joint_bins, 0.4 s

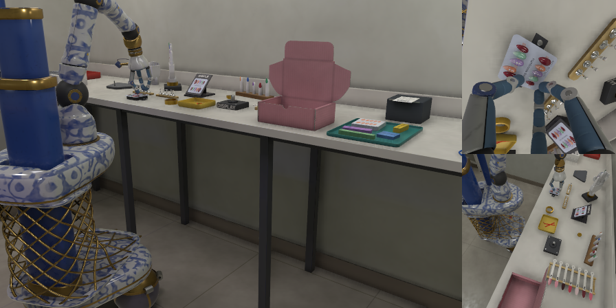R joints 46 12 43 110 -16 51 29, 493 -71 847, 19 -8 -98, 90 -39 20, 19, tips 0 -36 147, 7 4 147, -7 4 147. Torso joints 331. Base. Camera -1297 -922 1153, 92 24 -30, 24 -97 -1

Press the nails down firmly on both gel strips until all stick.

129 120 129 138 133 123 127 34 128 128 128 128 128 128 128 128 128 128 128 128 128
